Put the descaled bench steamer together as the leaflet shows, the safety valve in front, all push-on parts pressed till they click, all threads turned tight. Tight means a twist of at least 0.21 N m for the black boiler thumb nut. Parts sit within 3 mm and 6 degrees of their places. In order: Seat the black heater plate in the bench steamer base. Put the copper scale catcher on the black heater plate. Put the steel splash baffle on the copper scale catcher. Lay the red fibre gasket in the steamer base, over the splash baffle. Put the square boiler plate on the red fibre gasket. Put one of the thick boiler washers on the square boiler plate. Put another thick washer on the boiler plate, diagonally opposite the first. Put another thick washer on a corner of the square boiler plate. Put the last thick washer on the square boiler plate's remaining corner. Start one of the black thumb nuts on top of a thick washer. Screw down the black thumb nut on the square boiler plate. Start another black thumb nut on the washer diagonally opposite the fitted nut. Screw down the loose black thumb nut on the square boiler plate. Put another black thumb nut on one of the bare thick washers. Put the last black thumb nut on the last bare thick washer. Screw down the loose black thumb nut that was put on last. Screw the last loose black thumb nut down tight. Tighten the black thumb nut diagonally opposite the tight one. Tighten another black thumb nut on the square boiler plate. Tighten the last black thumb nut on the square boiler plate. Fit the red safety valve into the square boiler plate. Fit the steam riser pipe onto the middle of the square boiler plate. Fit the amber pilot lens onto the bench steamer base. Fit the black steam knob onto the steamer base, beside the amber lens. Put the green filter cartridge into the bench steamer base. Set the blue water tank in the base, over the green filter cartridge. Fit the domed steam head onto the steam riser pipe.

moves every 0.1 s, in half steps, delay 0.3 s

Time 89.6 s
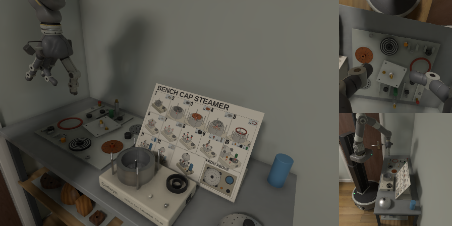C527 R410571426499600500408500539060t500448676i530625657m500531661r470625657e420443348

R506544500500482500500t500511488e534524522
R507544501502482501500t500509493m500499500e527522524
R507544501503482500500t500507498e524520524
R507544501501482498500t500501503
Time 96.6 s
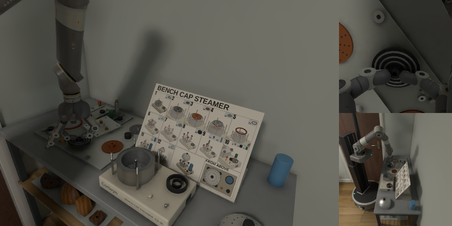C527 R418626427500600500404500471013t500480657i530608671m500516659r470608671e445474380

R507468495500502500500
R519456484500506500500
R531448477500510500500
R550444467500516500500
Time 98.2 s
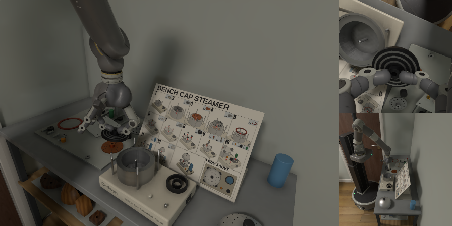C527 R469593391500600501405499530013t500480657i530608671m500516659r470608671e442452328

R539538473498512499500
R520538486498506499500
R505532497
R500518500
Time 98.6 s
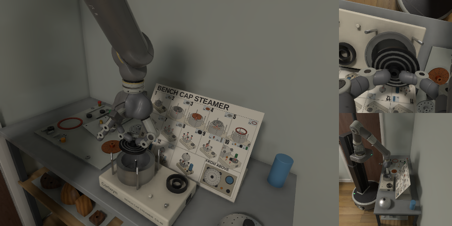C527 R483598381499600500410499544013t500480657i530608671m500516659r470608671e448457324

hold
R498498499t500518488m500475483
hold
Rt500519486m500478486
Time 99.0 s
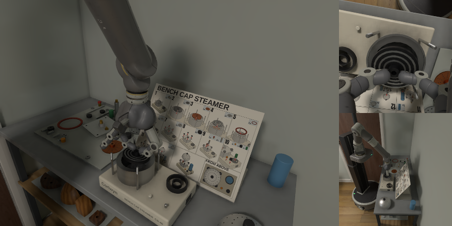C527 R483603381500600500411500545013t500479658i530608671m500515658r470608671e451459325

R497500500
hold
R497506500t500520485m500479488
R497512500
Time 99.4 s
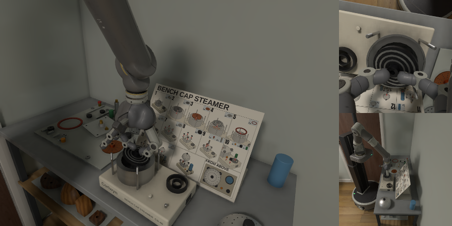C527 R483603381500600500411500545012t500478659i530608671m500513656r470608671e450459325

R500514500
R500514500
R500514500
R500514500
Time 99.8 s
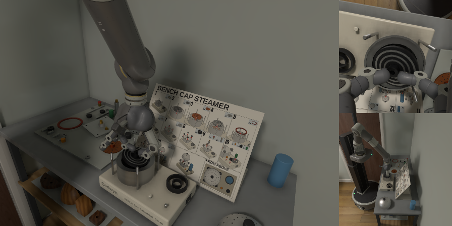C527 R483605381500600500411500545012t500478659i530608671m500513656r470608671e451460326

R500514500m500479489
R500514500
R500510500
R500510500
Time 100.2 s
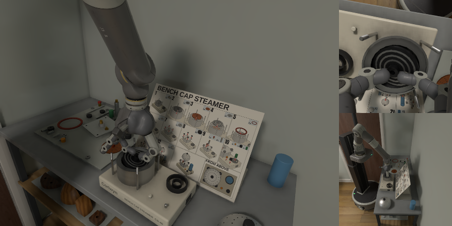C527 R483608381500600500411500545012t500478659i530608671m500513656r470608671e453462327

Rt500520484m500480490
R500510500
hold
hold
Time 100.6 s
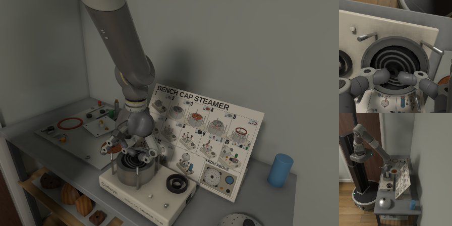C527 R483609381500600500411501545012t500478659i530608671m500514656r470608671e454462328

R500504500
R500496500
R500486500t500522485m500474487
R498478499t500521486m500470482
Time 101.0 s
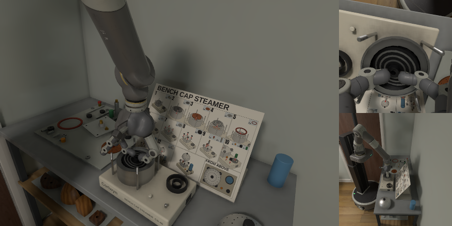C527 R483609381500600499411500545012t500479658i530608671m500515658r470608671e454462328

R500476500t500519487m500468479
R500478500t500517489m500465475
R500478500
R500478500
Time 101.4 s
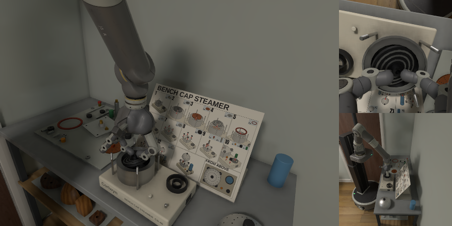C527 R483605381500600500411500545011t500485655i530608671m500519664r470608671e452460327

R500484500t500516490m500465473
hold
hold
hold
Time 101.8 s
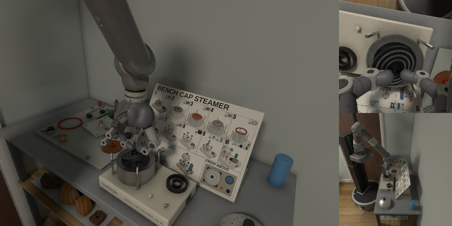C527 R483601381500600500411500545011t500485655i530608671m500519664r470608671e449458325

R501498498508500507500
R503498497515500513500t500516491m500465472e520522443
R505500494520500517500
R505502494523500520500
R504506495523500520500
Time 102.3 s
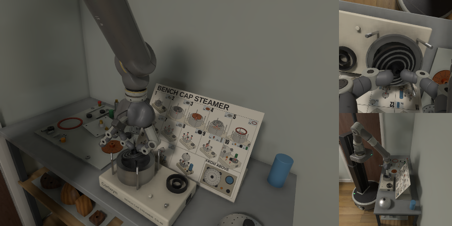C527 R483601381498600502411498545011t500484655i530608671m500518664r470608671e450458323

R504506495520500517500t500515492m500464471
R505508497515502513500
R503508500511502509500
Rm500464470
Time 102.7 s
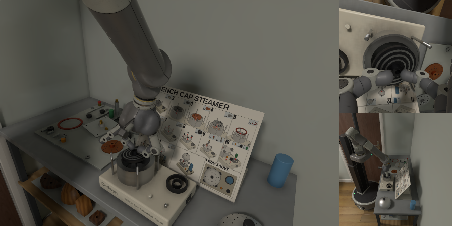C527 R483602380483597519413477542011t500484656i530608671m500518664r470608671e456469304

hold
R498500499
hold
hold
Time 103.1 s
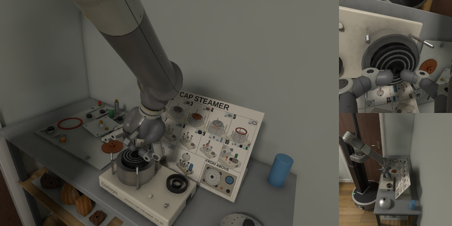C527 R484603380478594525414469541011t500484656i530608671m500518664r470608671e458473300

hold
R500502500t500515493m500465469
R500506500
R500510500
R500510500
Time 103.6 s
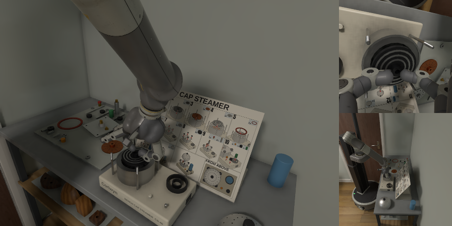C527 R484603380478594525414469542011t500484656i530608671m500518664r470608671e458473300

R500508500t500521485m500470476
R499510502t500521485m500484494
R500510500m500484496
R500506500t500504499i500517486m500507511r500517486
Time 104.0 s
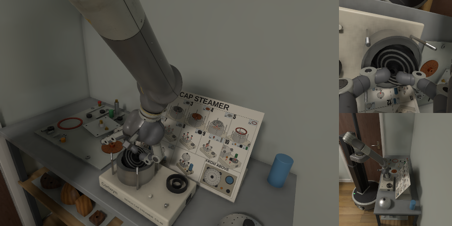C527 R484605380478594525414469542000t500483659i530608671m500502649r470608671e459474301

Rt500504498m500506507
Rt500512492i500511491m500494499r500511491
Rt500518488i500502498m500482490r500502498
Rt500520486i500496503m500477485r500496503
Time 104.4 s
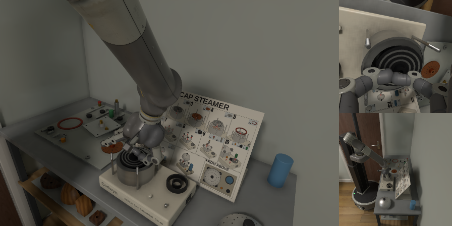C527 R484607380478594525414469542000t500485660i530614666m500504655r470614666e460475301

Ri500498502r500498502
R498496499t500511491i500503497m500486491r500504497
R498488499t500496497i500509493m500505500r500509493
R496484502494498495500t500485501i500508493m500518504r500509492
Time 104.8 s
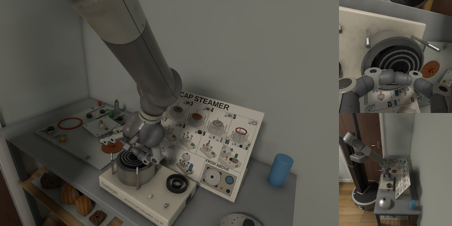C527 R484606380478594525414469542000t500488658i530614666m500505656r470614666e460475301

R495484503486498488500t500485502i500508493m500520505r500505495
R490488505480498483500t500488502r500505496
R489492504477498480500t500494500
R489494504477498480500i500505496
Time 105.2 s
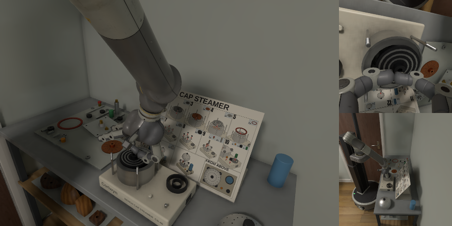C527 R483604380481596522413473542011t500481658i530620661m500515658r470620661e457470305

R490494502482498481500t500499499i500505496r500505496
R493496502486498485500i500502498
R496498502491500492500r500502498
R500500500495500496500i500501499
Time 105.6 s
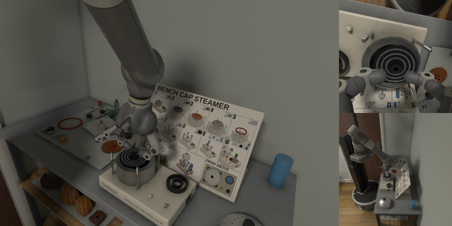C527 R481603380494600506410492543029t500472658i530624658m500525660r470622659e451459320

R500500500
hold
hold
R500510500502500510500
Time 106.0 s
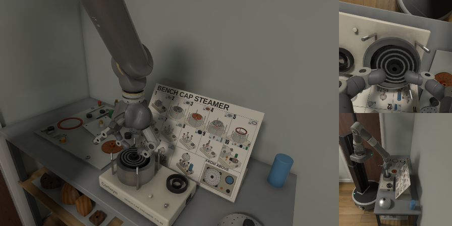C527 R481602380500600501410500543030t500472658i530623659m500525660r470625657e449458325

R500520500504500517500
R503524500505500512500
R501520498502500504500
R497514500
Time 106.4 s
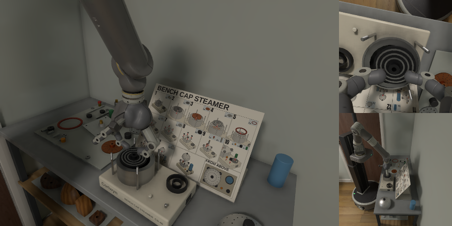C527 R480604381495600501410495543030t500472658i530623658m500525660r470625657e453461322

R499510502
hold
R501504498
Rt500500501
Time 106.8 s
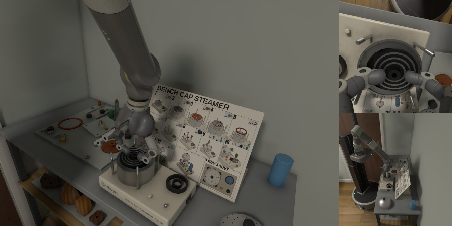C527 R480608381492600503410491543030t500472657i530623658m500525660r470625657e455464322

hold
Rt500504501i500501499m500497501
Rt500504501m500496501
Rm500496501
Rt500503500m500495500
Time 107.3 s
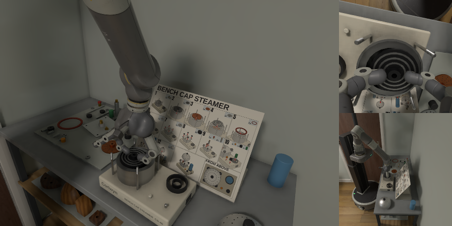C527 R481608380492600503410492543028t500473657i530623658m500525659r470625657e455464322

Rt500503500
Rt500503500m500496500
Rt500498501m500496501
Rt500501499m500496498r500499501
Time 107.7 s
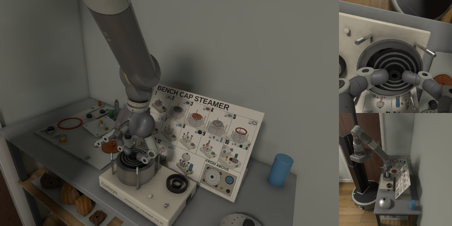C527 R481608380492600503410492543019t500477657i530622659m500520659r470625657e455464322

Rt500509495i500499501m500485492r500495505
Rt500516491i500495504m500476485r500493506
Rt500518490i500492507m500474483r500492507
Rt500518491i500492507m500473483r500491507
Rt500518491i500492506r500493505
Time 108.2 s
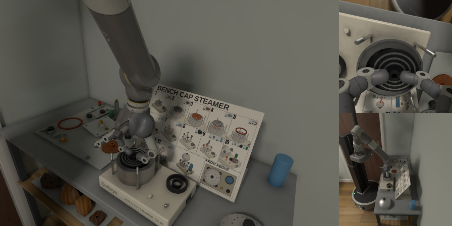C527 R481608381492600503410492543015t500478656i530622660m500516658r470623659e455464322

R498496499r500494504
R498492499i500496503m500472482r500495503
R500486500r500495503
R502484501r500495503
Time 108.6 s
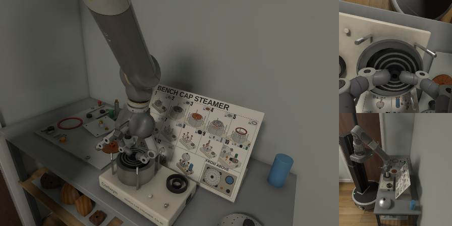C527 R481608380492600503410492543014t500480656i530611668m500517659r470611668e455464322

R500490500r500494503
R500496500
Ri500499500r500496502
Rr500495502
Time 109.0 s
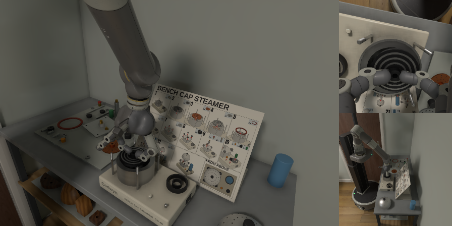C527 R481605380492600503410492543013t500480657i530608670m500517659r470605672e454462321

hold
R503500500498500496500i500495503r500496502
R506502500497500492500i500493504r500497501
R506502500496500489500
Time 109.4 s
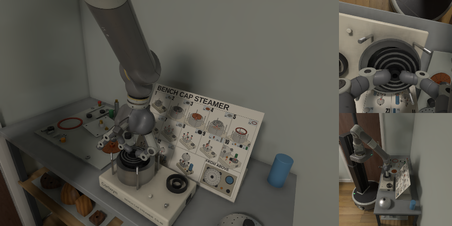C527 R481605380492600503410492543013t500480657i530607671m500517659r470598675e454462321

R507502498498500490500
R504502498500500494500i500498501
R501502498
R500504500498500499500
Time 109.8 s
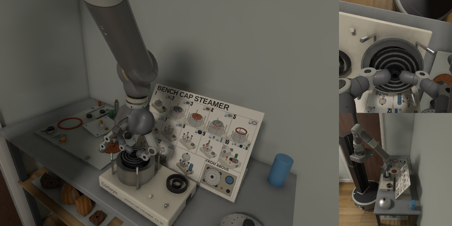C527 R482606380498600500410498543013t500480657i530601674m500517659r470594676e452460325

R500508500i500498501
R500510500
R500510500
R500508500
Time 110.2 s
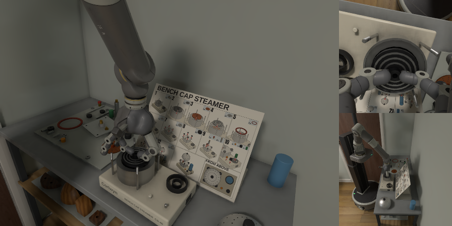C527 R482607380500600500410500543013t500480657i530599675m500517659r470594676e452460326

R500508500
R500508500
R498506499
hold
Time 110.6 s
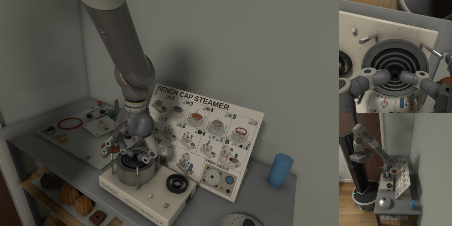C527 R482609380500600500410500543013t500480657i530598675m500517659r470594676e454462327

hold
hold
R502500501t500513493m500477486
Rt500505498m500491496
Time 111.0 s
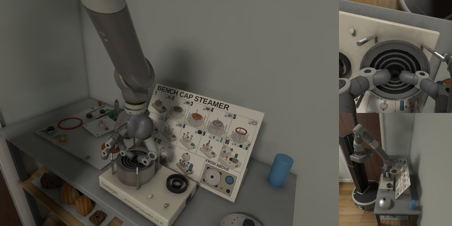C527 R482610380500600500410500543013t500480657i530598675m500517659r470594676e454462328

R500500500t500499500m500501500
Rt500498500m500502500
Rt500496500m500504500
Rt500494500i500505497m500507500r500506497
Rt500494500i500515491m500507500r500518491
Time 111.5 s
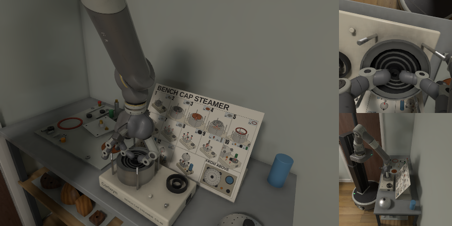C527 R483610380500600500410500543014t500479657i530598675m500516660r470594676e454462328

Ri500516490r500520489
Rt500498501i500516489r500518488
Ri500513490r500512491
R500498500r500509492
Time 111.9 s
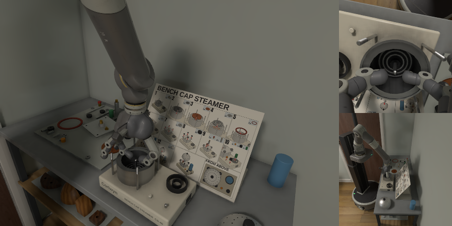C527 R482610380500600500410500543027t500474657i530608670m500524660r470607671e454462328

R500484500i500505495r500506495
R499470502
R497454503i500502498
R491446511500498500500
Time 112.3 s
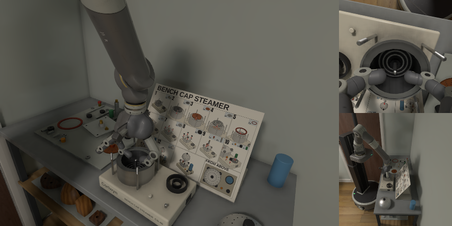C527 R482610380500600500410500543030t500472658i530622659m500525660r470622659e453461327

R476452534500492500500
R460466561500488500500
R448482582499484502500e498500536
R440498591499480502500
